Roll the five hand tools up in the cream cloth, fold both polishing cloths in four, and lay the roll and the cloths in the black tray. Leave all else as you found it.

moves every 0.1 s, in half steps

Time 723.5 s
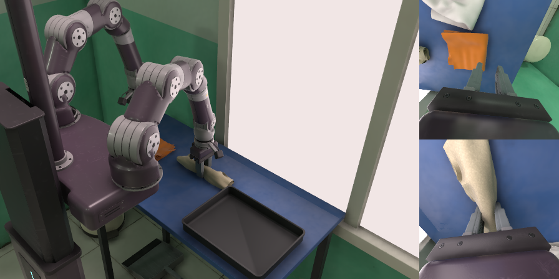C535 R499763566499600500432500427027e486646534 L437741613500600500427500568031e420621586

hold
hold
hold
hold
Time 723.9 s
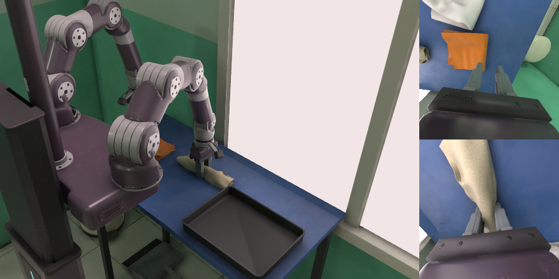C535 R499763566499600500432500427027e486646534 L437741613500600500427500568031e420621586

hold
hold
hold
hold
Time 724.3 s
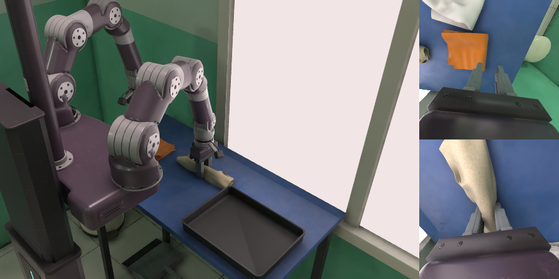C535 R499763565499600500432500427027e486646534 L437741613500600500427500568031e420621586

hold
hold
hold
hold
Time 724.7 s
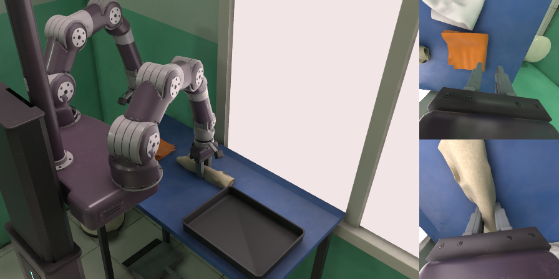C535 R499763566499600500432500427027e486646534 L437741613500600500427500568031e420621586

hold
hold
hold
hold
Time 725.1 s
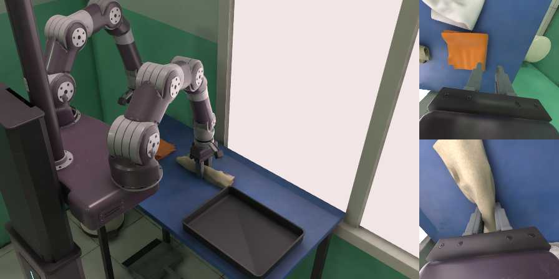C535 R499763566499600500432500427027e486646534 L437741613500600500427500568031e420621586

hold
hold
hold
hold
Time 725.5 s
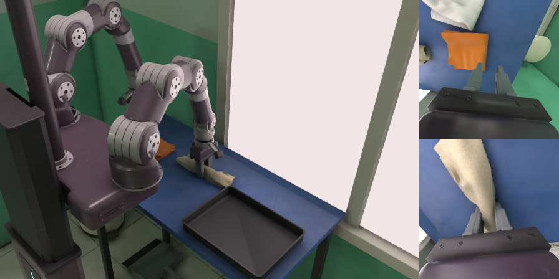C535 R499763566499600500432500427027e486646534 L437741613500600500427500568031e420621586

hold
hold
hold
hold
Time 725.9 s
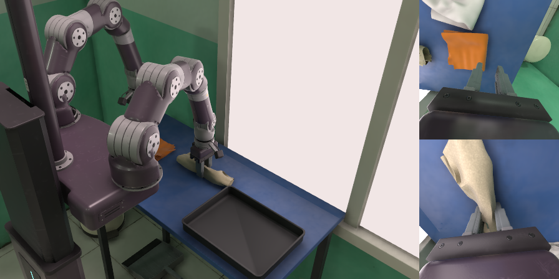C535 R499763566499600500431500427027e486646534 L437741613500600500427500568031e420621586

hold
hold
R498500497500500500500
hold
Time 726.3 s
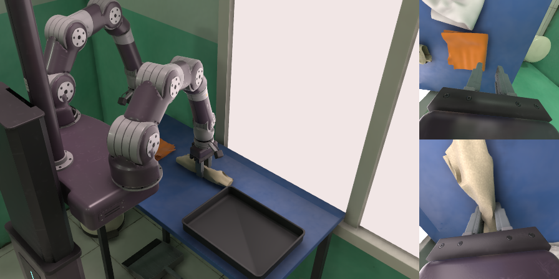C535 R499763566500600500432500427028e486646534 L437741613500600500427500568031e420621586

hold
R500500497
hold
hold
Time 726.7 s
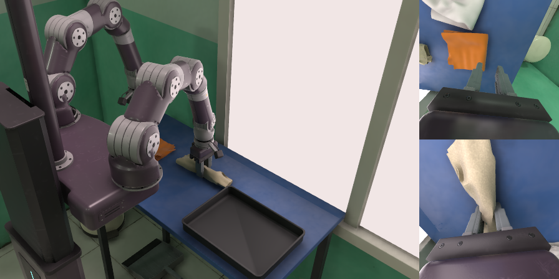C535 R499763566500600500432500427027e486646534 L437741613500600500427500568031e420621586

hold
hold
hold
hold
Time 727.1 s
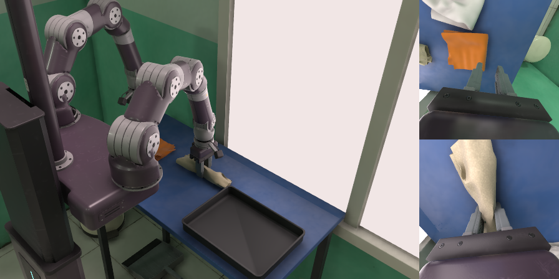C535 R499763566500600500432500427027e486646534 L437741613500600500427500568031e420621586

hold
R500500497502500499490
R500500497502500499490
R500500500500500500490
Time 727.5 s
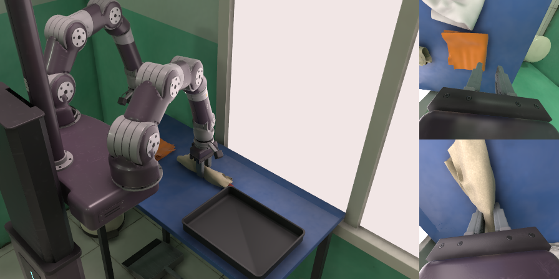C535 R499763565500600500431500427023e486646534 L437741613500600500427500568031e420621586

R500500500500500500490
R500504497502500499490
R499506496500500500490
R500496497498500501490
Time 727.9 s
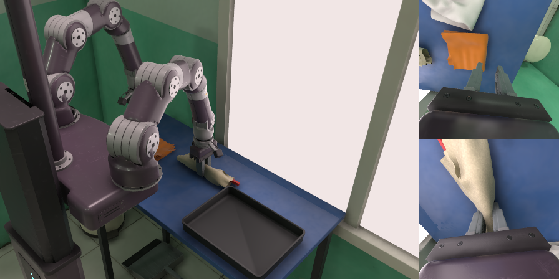C535 R499762566500600500431500427020e485645534 L437741613500600500427500568031e420621586

R500480497500500500490
R500462497
R499440496
R500422497
